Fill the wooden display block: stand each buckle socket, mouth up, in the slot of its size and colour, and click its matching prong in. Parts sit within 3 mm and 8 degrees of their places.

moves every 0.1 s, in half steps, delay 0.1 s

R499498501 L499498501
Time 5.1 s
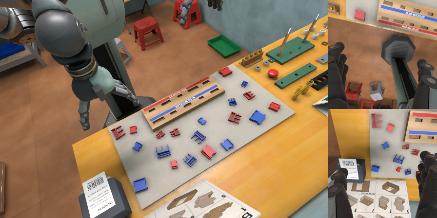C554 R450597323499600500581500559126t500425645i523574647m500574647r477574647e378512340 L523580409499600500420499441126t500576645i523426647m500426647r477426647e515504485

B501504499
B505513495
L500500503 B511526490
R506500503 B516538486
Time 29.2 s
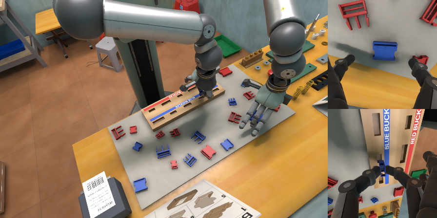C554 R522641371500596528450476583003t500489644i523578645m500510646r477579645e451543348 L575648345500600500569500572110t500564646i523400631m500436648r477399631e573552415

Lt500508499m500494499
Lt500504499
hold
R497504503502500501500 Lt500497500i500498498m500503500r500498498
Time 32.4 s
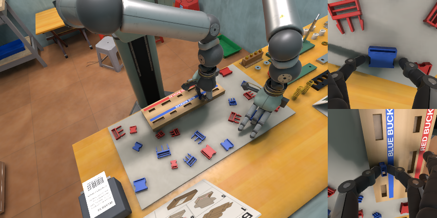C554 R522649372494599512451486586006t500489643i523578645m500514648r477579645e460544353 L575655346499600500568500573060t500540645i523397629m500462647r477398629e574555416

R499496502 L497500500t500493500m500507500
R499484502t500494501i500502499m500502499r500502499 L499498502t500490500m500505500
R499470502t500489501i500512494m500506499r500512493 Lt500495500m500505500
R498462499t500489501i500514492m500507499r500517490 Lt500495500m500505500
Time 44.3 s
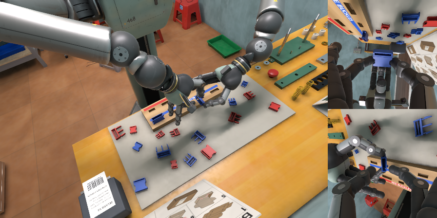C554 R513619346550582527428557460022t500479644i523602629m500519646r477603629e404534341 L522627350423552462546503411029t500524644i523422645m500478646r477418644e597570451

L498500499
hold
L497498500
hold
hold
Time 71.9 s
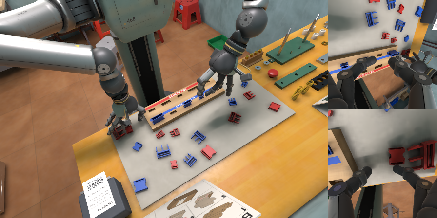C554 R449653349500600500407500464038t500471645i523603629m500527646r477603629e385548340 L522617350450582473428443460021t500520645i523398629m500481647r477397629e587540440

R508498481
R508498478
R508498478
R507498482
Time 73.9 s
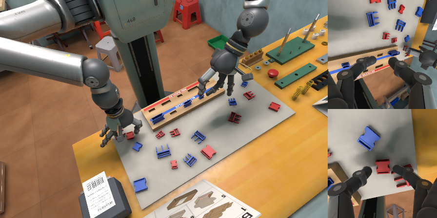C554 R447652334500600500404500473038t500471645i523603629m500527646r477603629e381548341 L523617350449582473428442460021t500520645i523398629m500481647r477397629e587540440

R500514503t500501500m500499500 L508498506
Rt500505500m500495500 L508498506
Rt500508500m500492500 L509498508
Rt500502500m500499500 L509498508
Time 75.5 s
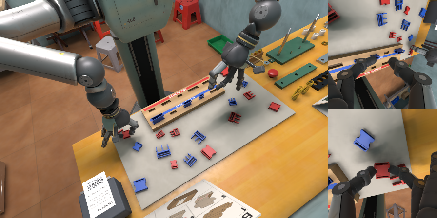C554 R445648332500600500403499476022t500479644i523588640m500519646r477587641e379548342 L532616355449582473428442460021t500520645i523398629m500481647r477397629e590540448

R500452490501568498500i500497502r500494503e495484506 L514498509
R513450490504582495500i500499500r500495502e503480505 L508498506
R526452493506586492500
R538456498510592490500 L493498499
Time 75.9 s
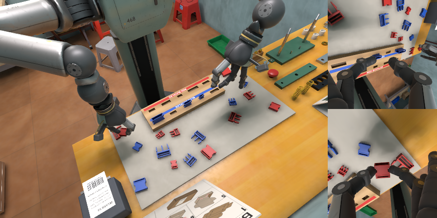C554 R446638330502600501404502526022t500479644i523585642m500519646r477580644e376544344 L535616356449582472428442460021t500520645i523398629m500481647r477397629e591540450

R546462501514594489500i500497502 L488498496
R554466503519596490500i500495502 L487500494
R559470504522600489500e518506491 L487500494498502499500
R561476508526600490500e515506491 L487500494
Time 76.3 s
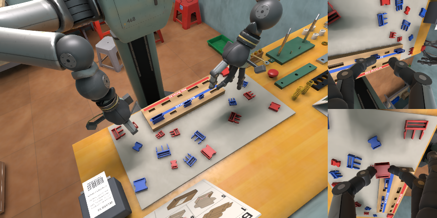C554 R457630330512599507444501583022t500479644i523582643m500519646r477578645e378544343 L532616355450582473428443460021t500520645i523398629m500481647r477397629e590540448

R564478511532604490500i500497501e515512491 L485500496500500500500
R564480511538604492500 L485500496
R565482512541604494500 L485500496
R565486515545600495500 L488500496
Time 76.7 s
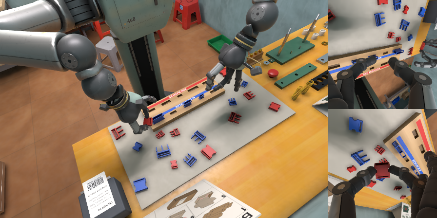C554 R471626332527595516518479596022t500479644i523579644m500519646r477578645e380547341 L529616354450582473428443461021t500520645i523398629m500481647r477397629e589540446

R564490516549598496500e509530489 L490500497
R563492515552596499500e509532489 L488500496
R563494515556594501500e512536489 L487500497
R561498516562592504500e512542489 L490500497
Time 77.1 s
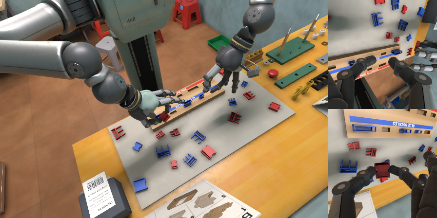C554 R486624335542587524573451547022t500479644i523578645m500519646r477578645e383553339 L527616352450582473428443461021t500520645i523398629m500481647r477397629e589540444

R559500517563586505500e509544489 L490500497
R555502519565580506500 L490500497
R552502519563574508500 L490500497
R549504519566570510500 L491500498
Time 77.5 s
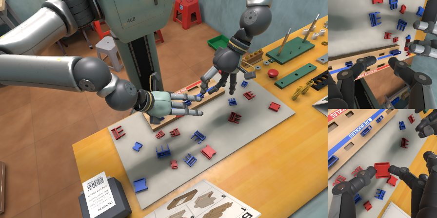C554 R499624338556577532583451471022t500479644i523578645m500519646r477578645e385562337 L525617351450582473428443461021t500520645i523398629m500481647r477397629e588540442

R545506518565566512500 L491500498
R542508518562560512500 L491500498
R537508517558552511500e511536499 L493500499
R530508517545536505500 L493500499
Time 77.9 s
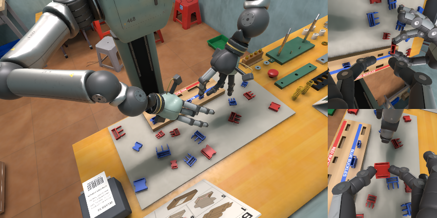C554 R509625342565566537560485421022t500479644i523578645m500519646r477578645e388573336 L523617350450582473428443461021t500520645i523398629m500481647r477397629e587540440

R524506515526520500500 L494498501
R514504511511508499500 L496498502
R505500504503502497500
R499498502
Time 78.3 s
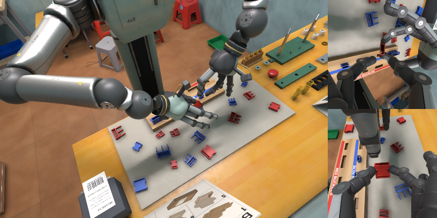C554 R514627345570560539549501413022t500479644i523578645m500519646r477578645e389578336 L522617350450582473428443461021t500520645i523398629m500481647r477397629e587540440

hold
hold
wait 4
L497506495
L494514488
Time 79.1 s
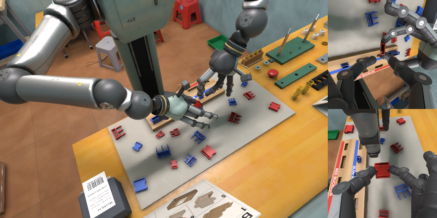C554 R514627344570560539548500413022t500479644i523578645m500519646r477578645e389578336 L522617350450582473428443461021t500520645i523398629m500481647r477397629e587540440

L491518485500498503500
L493516487
L494512492
L493510497500500500500
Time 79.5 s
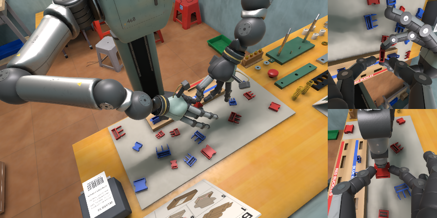C554 R514627344570560539548500413022t500479644i523578645m500519646r477578645e389578336 L521621346449581473429442460021t500520645i523398629m500481647r477397629e586543436

L490512497e493500487
L490514497
L491510498
L494506501t500499500m500502500
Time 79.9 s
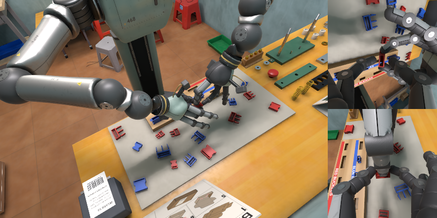C554 R514627344570560539548500413022t500479644i523578645m500519646r477578645e389578336 L519624345449581473429442460021t500520645i523398629m500481647r477397629e585543434

L497504500t500495500m500505500
hold
L499500502m500505500
Lt500495500m500505500
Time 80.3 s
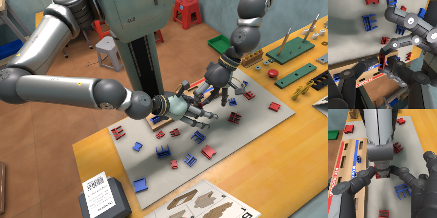C554 R514627344570560539548500413022t500479644i523578645m500519646r477578645e389578336 L518625345449581473429442460014t500517645i523398629m500485647r477397629e584544433

Lt500496500m500505500
Lt500496500m500501499
Lt500495500m500500499
Rt500510497m500485495 Lt500489495i500502502m500519491r500503502
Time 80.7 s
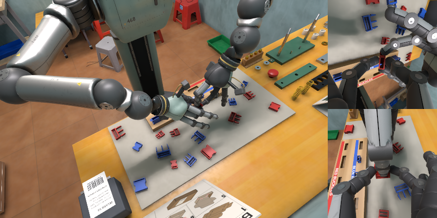C554 R514627344570560539548500413022t500479644i523578645m500519646r477578645e389578336 L518625345449581473429442460009t500513645i523398629m500487647r477397629e584544433

Rt500503499m500495499 Lt500479489i500506505m500536479r500506505
R499496502t500499500m500501500 L500496503t500471481m500547465r500506505
R494490498 L502498504t500472482i500506505m500545467r500506505
R487486494t500499500 L502500507i500506505r500506505
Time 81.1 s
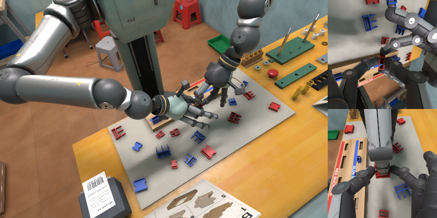C554 R514626344570560539549500413025t500478644i523578645m500521646r477578645e389578336 L518625345449581473429442460004t500511644i523403634m500489646r477402633e584544433

R476482488t500499500m500500499 L496504520502496501500i500507505r500507505
R465478482499498502500t500496500i500508496m500504500r500508496 L486504533507490501500i500507505r500507504
R454478471490494502500t500492500i500514493m500508500r500514493 L463504537520468498500i500506504r500507504
R448484460477486502500t500498500i500514492m500503501r500514492 L435502535533446498500i500506504r500507504
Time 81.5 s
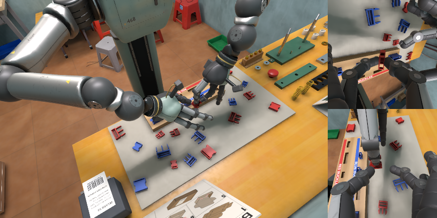C554 R508622341569561539549499413028t500476645i523582643m500522646r477581643e385576337 L517626349450583473432444453004t500510644i523410639m500489646r477411639e586544435

R441500452460472508500t500496500i500513491m500504501r500513491 L417502533538430495500r500507504
R442514448446458515500t500494501i500511492m500506501r500512491 L409504529538422492500r500507504e431472426
R448528447438448522500t500491500i500510493m500509500e546432488 L406506527536418491500r500507504e412468415
R454540449438442529500t500488500m500511500r500506495 L409508526532416490500
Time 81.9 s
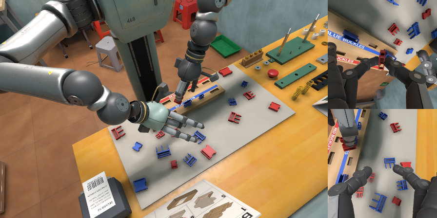C554 R495624329556576532569478431040t500470645i523598633m500528647r477598633e384567337 L499628356468591476467465412004t500510644i523415642m500489646r477418643e577540425

R459550452438436535500i500502498r500503498 L407512525526414487500
R464556458444432540500i500502498 L411518523521414486500
R472560464452430541500 L420528520516420490500
R481562472460430540500 L429536517511430493500
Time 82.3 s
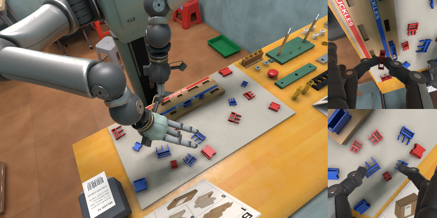C554 R485636318523596514596479482058t500461645i523600631m500537647r477603629e398555335 L479631361491598481526484405004t500510644i523415642m500489646r477422645e552537406

R490556484472444531500m500501500e585486500 L453540513504456498500e431522467
R496548492481456523500i500503497e567492503 L473542511
R498530499490476512500 L489526507
R500510503496492505500 L497508503
